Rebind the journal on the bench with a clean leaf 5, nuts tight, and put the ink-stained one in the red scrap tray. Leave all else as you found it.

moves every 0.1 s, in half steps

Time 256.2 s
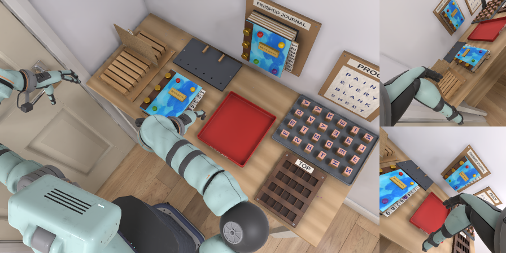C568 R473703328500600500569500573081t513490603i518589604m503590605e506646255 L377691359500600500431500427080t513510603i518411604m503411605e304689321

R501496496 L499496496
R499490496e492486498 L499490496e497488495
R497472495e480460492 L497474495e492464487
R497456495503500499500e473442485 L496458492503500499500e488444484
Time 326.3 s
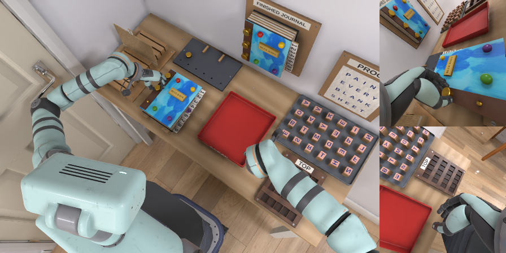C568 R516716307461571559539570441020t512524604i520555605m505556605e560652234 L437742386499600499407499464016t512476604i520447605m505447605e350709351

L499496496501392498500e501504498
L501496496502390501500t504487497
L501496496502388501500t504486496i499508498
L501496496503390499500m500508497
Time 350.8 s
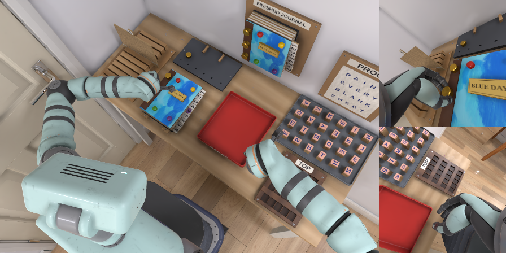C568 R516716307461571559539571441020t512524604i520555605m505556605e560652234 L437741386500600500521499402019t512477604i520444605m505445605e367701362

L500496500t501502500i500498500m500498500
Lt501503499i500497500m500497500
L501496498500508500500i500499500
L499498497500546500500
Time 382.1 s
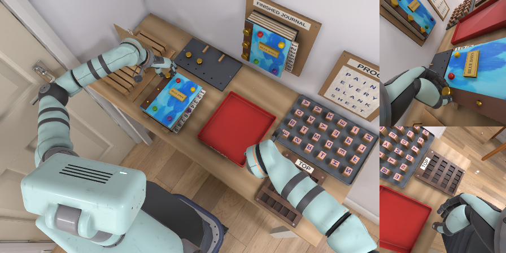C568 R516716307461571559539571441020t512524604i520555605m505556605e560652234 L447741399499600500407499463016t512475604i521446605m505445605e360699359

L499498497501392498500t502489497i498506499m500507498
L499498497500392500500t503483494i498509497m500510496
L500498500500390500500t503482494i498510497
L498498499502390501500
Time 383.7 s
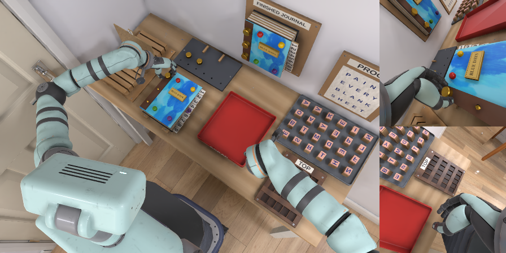C568 R516716307461571559539571441020t512524604i520555605m505556605e560652234 L447741399499600500404499473025t513480605i520442605m505441605e360699360

L501498498499610497500i500499500
L501496498501610498500
L501494498500608500500t500499500i500501500
L501494496500608500500t500494500i500505500m500505500
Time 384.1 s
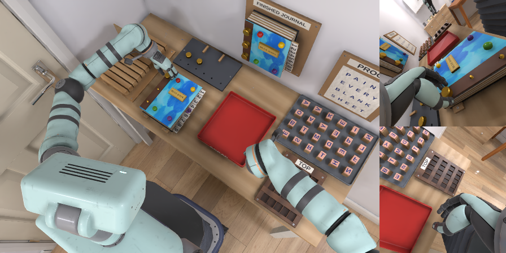C568 R516716307461571559539570441020t512524604i520555605m505556605e560652234 L447742399500600499415500553026t513480605i520441605m505441605e376701364

L501496496500608500500
L501496498501552503500i500505500m500505500
L501494498501464503500t500493498i499503499m500502499
L497496497501408503500t501480493i498508497m500507496
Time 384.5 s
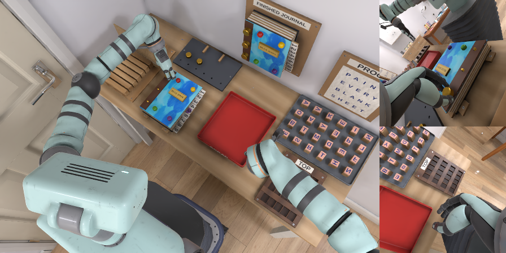C568 R516716307461571559539571441020t512524604i520555605m505556605e559652234 L447741399499600499435500576018t513477605i520446605m505446605e385699366

L495496496502392501500t502473489i498511496m499510495
L497496497500390500500t503477491i499510497m499509496
L499496497501390498500t504477491i499512496m500511496
L501496498503392499500
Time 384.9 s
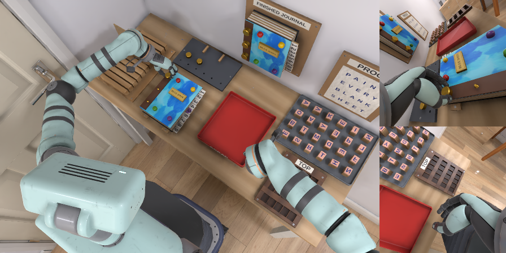C568 R516716307461571559539571441020t512524604i520555605m505556605e559652234 L447742399499600499400499504015t512474604i521446605m505445604e364700361

L501496498500392500500t504479492i498511496
L499496497500390500500t504481493i497510497m499510496e484488497
L499496497501392498500t503483494i497509497m499508497
L501496498503392499500t503485495i498508498
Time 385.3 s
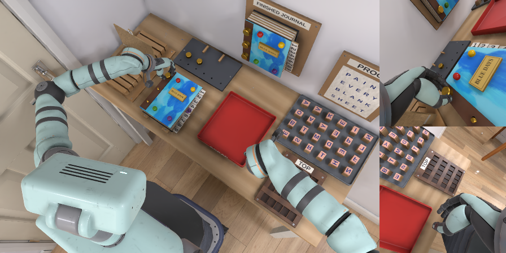C568 R516716307461571559539570441020t512524604i520555605m505556605e560652234 L447741399500600499429499430015t512474604i520446605m505446605e359697360

L501496498502390501500m500507498
L499496497502390501500t503486496i499508498
L498496499501390503500t502487496i498507498m500506498
L500496500501420503500t501494499i499504499m500503499
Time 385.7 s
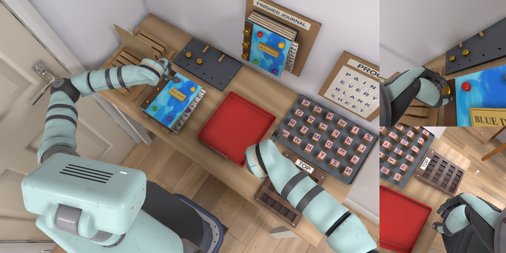C568 R516716307461571559539570441020t512524604i520555605m505556605e560652234 L447741399501600499505499400016t514475604i520446605m505446605e373700364

L501496498501464503500t499500500i500499500m500499500
hold
L496496499500498500500t500501500i500498500m500498500
Lt500501500i500498500m500498500
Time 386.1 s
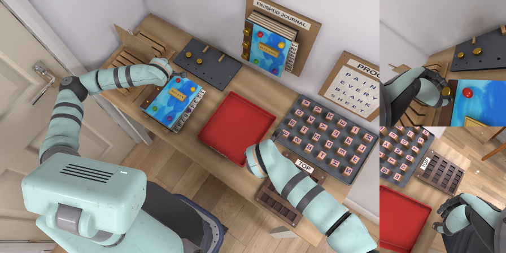C568 R516716307461571559539571441020t512524604i520555605m505556605e560652234 L447741399501600500521500402020t512477605i520444605m505444605e377700364

Lt500503500i500496500m500496500
Lt500503499i500497500m500498500
Lt500502499
L499498497500530500500
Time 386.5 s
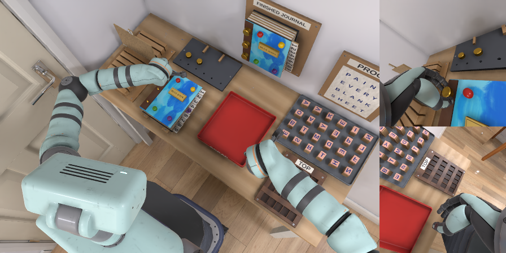C568 R516716307461571559539571441020t512524604i520555605m505556605e560652234 L447741399501600500521500402026t512480604i520441605m505441605e377700364

L499498497500574500500t500501500
L499496497500600500500
L497496497500608500500
L498496499501610498500m500499500
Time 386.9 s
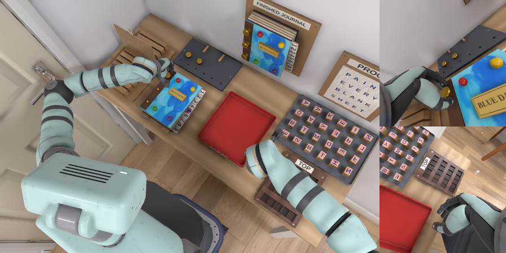C568 R516716307461571559539571441020t512524604i520555605m505556605e560652234 L447741399499600499455499410027t512480604i520441605m505441605e364699361

L500496500499610497500
L500496500499610497500
L500496500499610497500
L498496499501608498500
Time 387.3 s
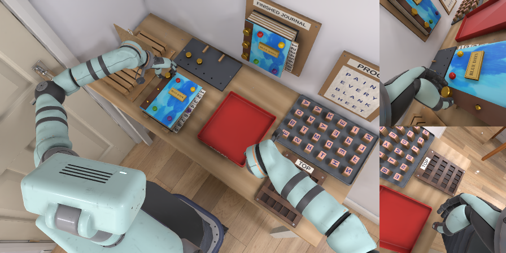C568 R516716307461571559539571441020t512524604i520555605m505556605e560652234 L447742399499600499404499473027t512481604i520441605m505441605e360698360

L500496500501608498500
L501494498500610500500
L501494496500610500500i500501500
L501496496500610500500t500496500i500505500m500505500
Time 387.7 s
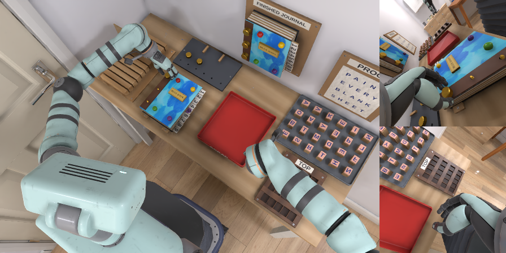C568 R516716307461571559539570441020t512524604i520555605m505556605e560652234 L447741399500600500415500553027t512481604i520441605m505440605e376699364

L501496496500610500500
L501496498500552500500t500496500i500505500m500505500
L499496497501462503500t500499500m500503500
L495496496501408504500t501489497i499506498m500505498
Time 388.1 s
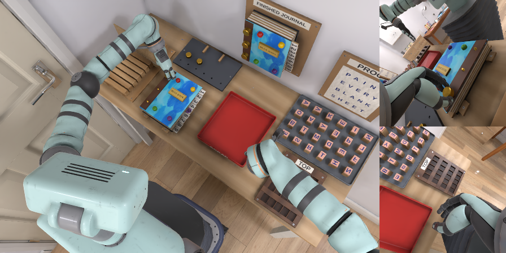C568 R517716307461571559539571441020t512524604i520555605m505556605e560652234 L447741399500600499435500576020t512478604i521446606m505446605e385698366

L495496496502392501500t503475491i498512496m500510495
L496496499502390501500t505467485i497516493m499514492
L499496497500390500500t505471487i497514494m499513493
L501496498501390498500t505473489i497515495m500515494
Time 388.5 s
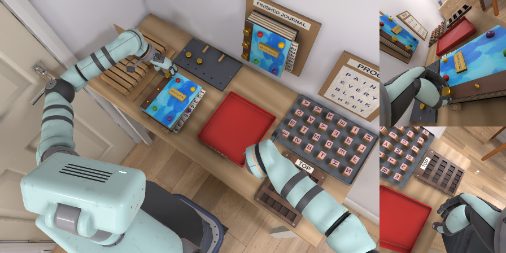C568 R516716307461571559539571441020t512524604i520555605m505556605e560652234 L447741399498600499400498505015t511474603i520447605m504447604e364699362

L501496498501390498500t505475490m500513495
L499496497501392498500t504477491i498513495m500512495
L499496496501392498500t504481493i498511496m500509496e508502502
L499496497502390501500t503486495i498508497m501507497
